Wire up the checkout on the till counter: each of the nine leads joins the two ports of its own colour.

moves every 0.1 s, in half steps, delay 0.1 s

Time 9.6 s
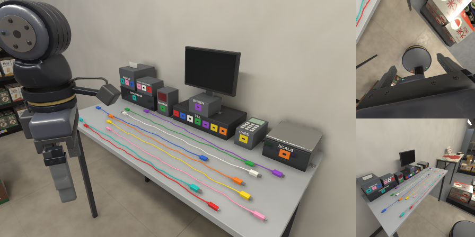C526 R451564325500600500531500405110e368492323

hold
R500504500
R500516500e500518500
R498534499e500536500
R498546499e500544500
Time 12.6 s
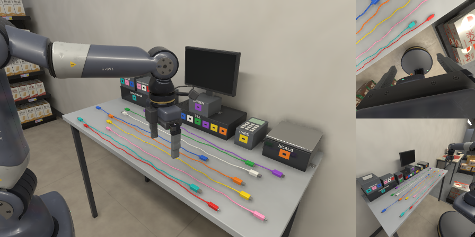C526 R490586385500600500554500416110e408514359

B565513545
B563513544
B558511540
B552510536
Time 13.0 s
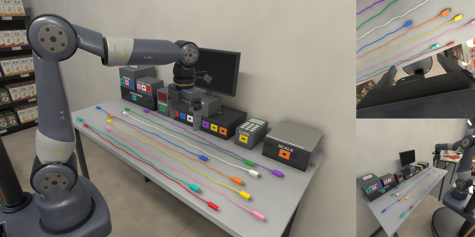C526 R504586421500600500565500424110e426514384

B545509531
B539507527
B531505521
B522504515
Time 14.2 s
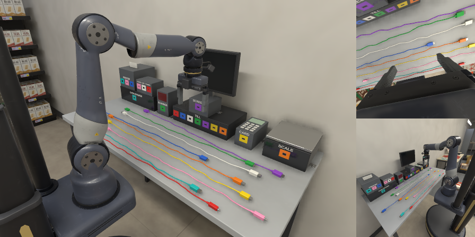C526 R512586451500600500573500432110e441514409

E428528
E403538
E395541
E409536
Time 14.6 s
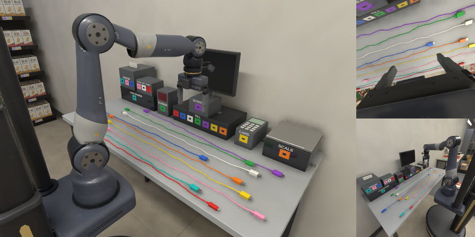C526 R512586451500600500573500432110e441514409

E440524
hold
hold
hold
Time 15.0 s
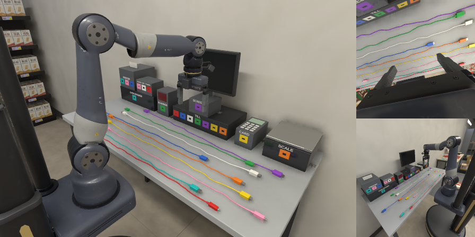C526 R512586451500600500573500432110e441514409

hold
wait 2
R496500502500498500500
R490502510503496500492
R475510533505486496500
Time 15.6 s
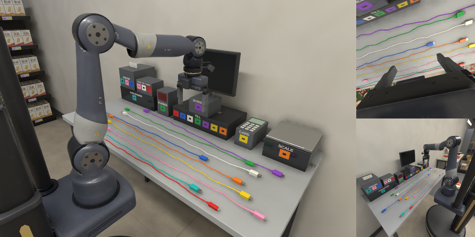C526 R512586452500600500574500433110e441514409

R456520557508476493485
R441526573510470493500
R435528581513468493490
R434528586513466493500
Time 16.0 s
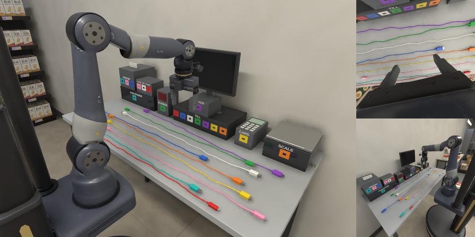C526 R504590463504600506584500445092e437513409

R433528587515464494490
R433528587515464497500
R432528589515464497490
R433530587515466497500
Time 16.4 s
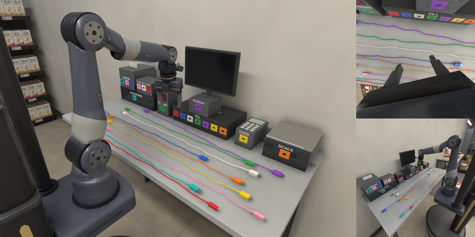C526 R487597485506598519596500472069e434513413

R434530586516466499490
R434530586517464501500
R433528587517464501490
R433528587516464502500
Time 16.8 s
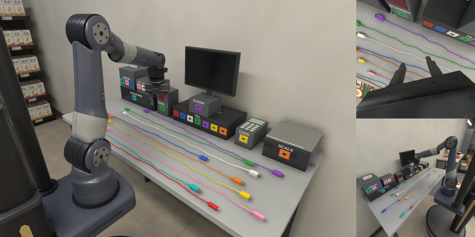C526 R475603502502596529600500496055e435514418

R434530590516464502490
R435532589516464502500
R435534589516464505495
R438540584515468507500
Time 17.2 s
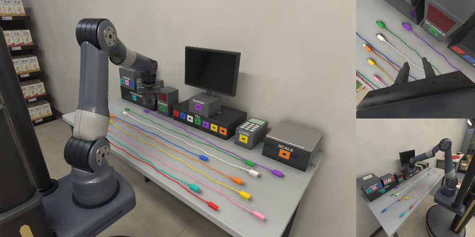C526 R458611525490591539597499526032e437519434

R445548579514470505500
R455550566512474504500
R467544550509480504500
R480530530506488505500
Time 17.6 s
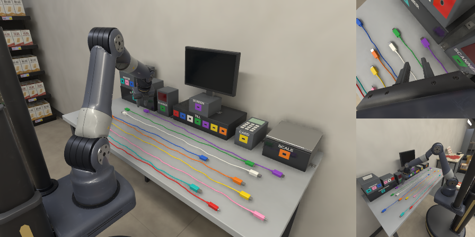C526 R446622541478587544589500546032e439527448

R491516516503492502500
R496504505
R500500500
hold
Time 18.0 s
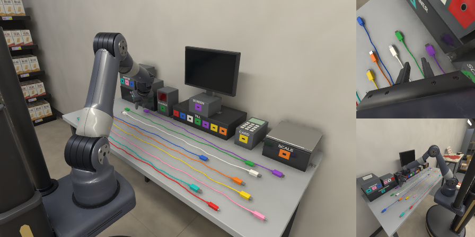C526 R444625545474586544586500551032e439529451

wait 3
R500498497
R501496496
R501496496
hold
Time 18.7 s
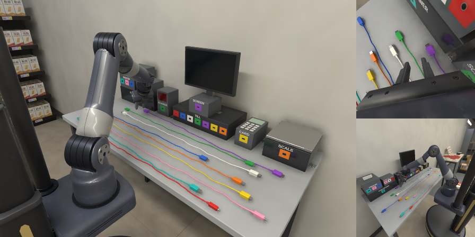C526 R445625544474586544586500550032e439528450

hold
R511506516
R520514533503498500500
R526520545510496487500
R528520549515496477500
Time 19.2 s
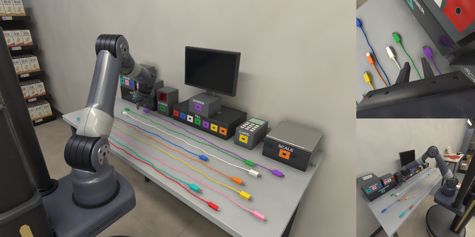C526 R448627549475586545586498551032e441532455

R521520539517498475500
R515520527513498480500
R509522512508500489500
R504522505
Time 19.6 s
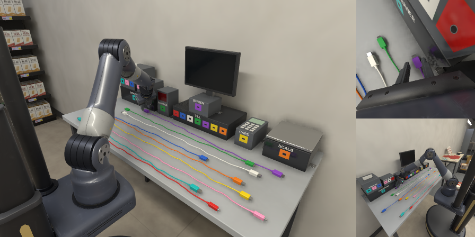C526 R451631557487584553583480552032e440535458

R500512500
hold
hold
R500498497500500500468
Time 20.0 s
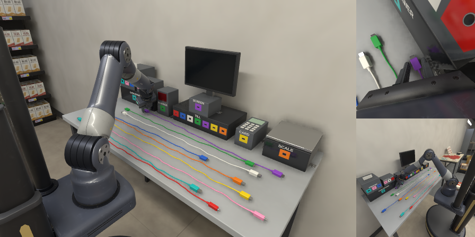C526 R452635558489583554583478551032e440536460

hold
hold
hold
hold
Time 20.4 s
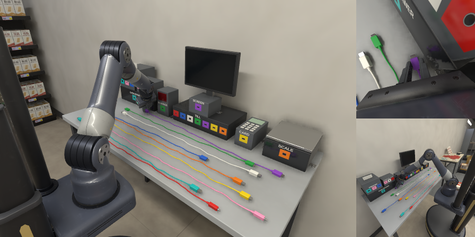C526 R452635558489583554583478551021e440536460

hold
R499488494
R494474488498504503500
R488448473489510522500
R487428455479516537500
R499428429485522529500
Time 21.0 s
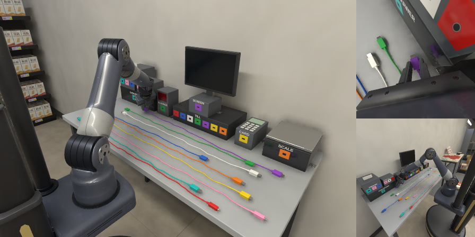C526 R450629555485584551586486549020e440533457

R511440410494530511500
R530458402499534502500
R548470404500536500500
R566478407500538500500
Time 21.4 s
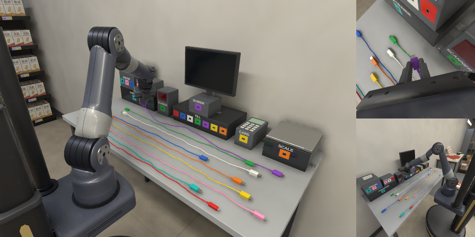C526 R452616538484585550595500530020e438522440

R574486416498538499500
R582490419497538500500
R586490420500536500500
R585490422500536500500
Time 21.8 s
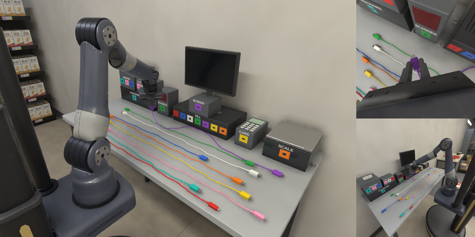C526 R470613516501585552600501498020e437515422

R585490424498538499500
R587490423498538499500
R588492421498536499500
R591492426498538499500
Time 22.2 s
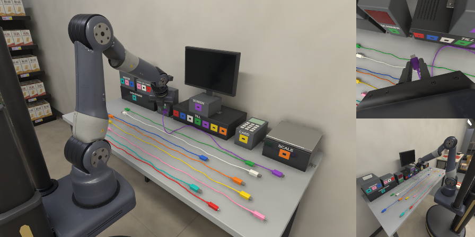C526 R489611499515585550596501471021e437514414

R598492434500538500500
R604494449500538500500
R609496463498536499500
R597498478498530499500
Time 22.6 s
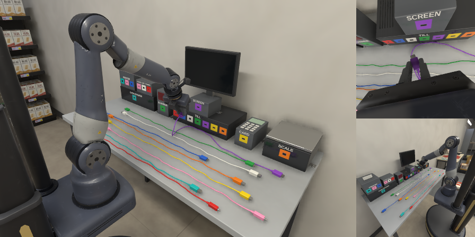C526 R507609487526585545585501448021e439514413

R580498491498524499500
R555498497500516497500
R531500499501508498500
hold
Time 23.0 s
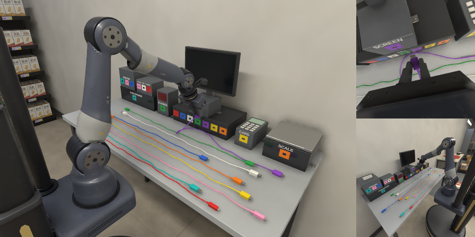C526 R525609484535586539574500433021e447516417

R503498500
hold
hold
hold
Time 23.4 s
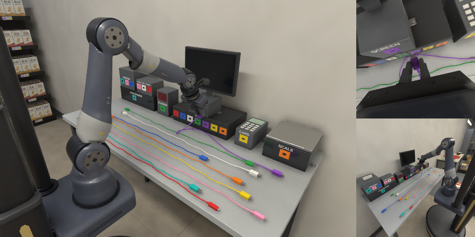C526 R526609484535585539574501432021e447516417

hold
R499500502
hold
hold
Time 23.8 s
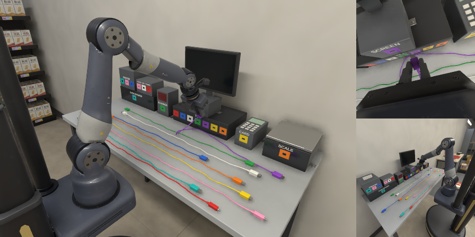C526 R526609484535585539574501432021e448516417

hold
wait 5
R500518500
R502540501498500499500
R505558504
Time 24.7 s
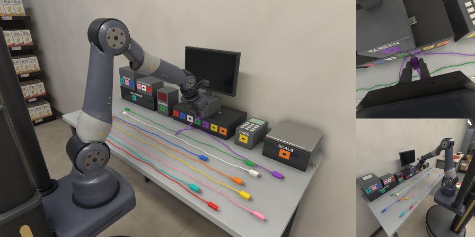C526 R526613484535585538574500432021e449517419

R506566505
R506554505
R507536508
R508516509
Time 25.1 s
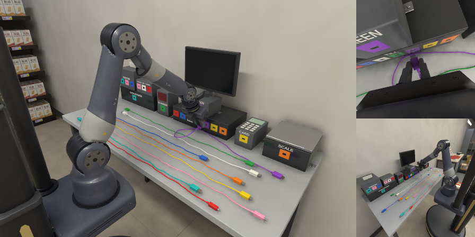C526 R528625486535586538574500432021e456521424

R512504511
R512498511
R508500509
R512498511
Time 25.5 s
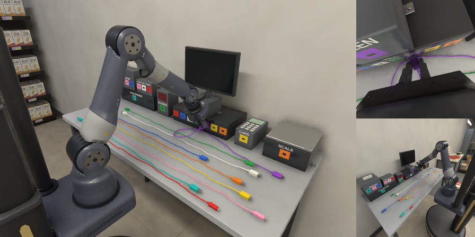C526 R530626488535586538574500432020e458522426

R518498519
R526498525
R533496530
R533496525506502492500
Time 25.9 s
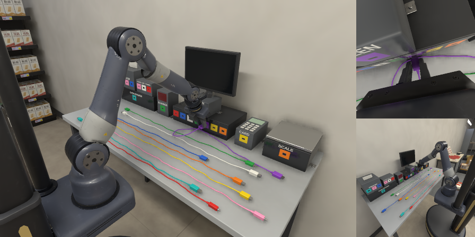C526 R530626489532588536574501433020e460523428

R529498522
R517502511
R510502503
R505502496
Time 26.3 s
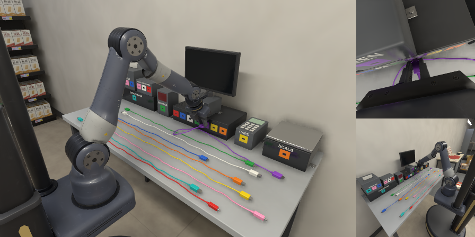C526 R531625490533587537574500432020e460523428

R499500492
R496500492
hold
hold
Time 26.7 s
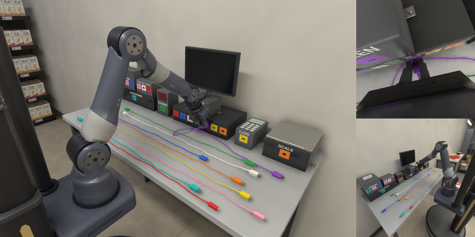C526 R531626489536585538573500432020e459523427

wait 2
R507498508
R513498515
R515500517
R521498521
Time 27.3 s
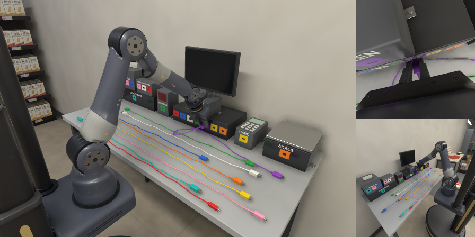C526 R532626490534586537573500432020e459523427

R523498523
hold
R513502513
R505504504
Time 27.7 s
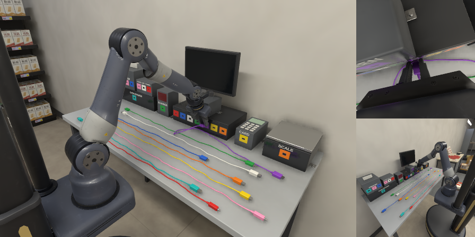C526 R532625491533587536573500432020e460524428

R496504495
R491504488
R491500488
R495498494
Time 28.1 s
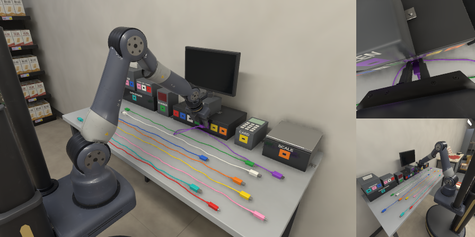C526 R532626490536585538573500432020e459523427

hold
hold
R508498509
R517498518
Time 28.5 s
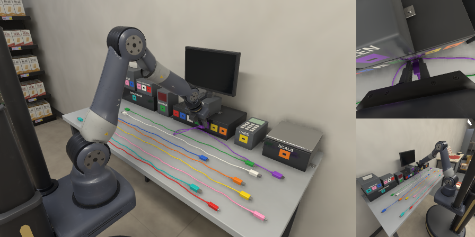C526 R531626489536585538573500432020e459522427

R520500520
R521498521
R522498524
R521498521
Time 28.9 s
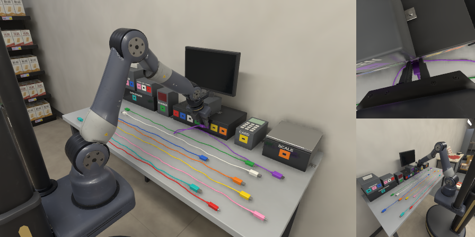C526 R532626491533587536574500432020e461524428

R515498514
R506498505
R498498496
R490498487
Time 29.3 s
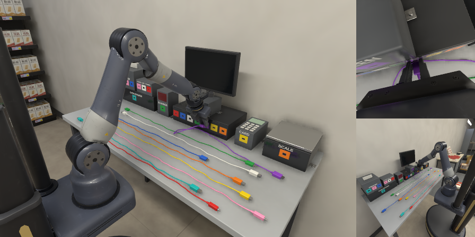C526 R532626491534586537573500432020e460524428

R490498487
hold
hold
R498500499
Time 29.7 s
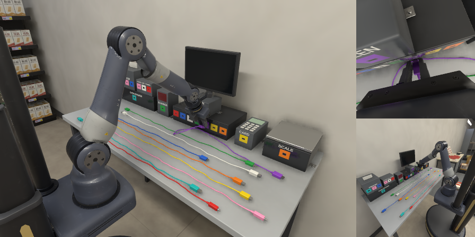C526 R531626489536585538573500432020e459522427

hold
hold
R490496487
R481490478
R483470479
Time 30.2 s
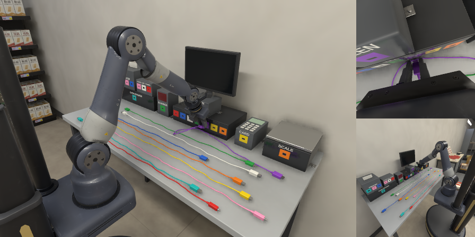C526 R530626488535585538573500432020e458522426

R488450486499500502500
R493436492
R498434499
R500450500
